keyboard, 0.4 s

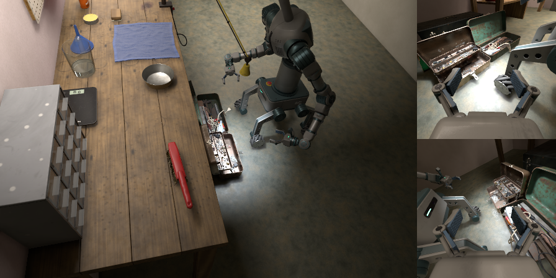R 256 1478 1633, 6 22 -97, -95 32 1, 96. L 527 1540 1190, -83 27 49, 53 9 85, 96. Base. Camera 1837, 5 80 60, 100 -6 0

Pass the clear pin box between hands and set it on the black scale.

B -1 1 -1.3
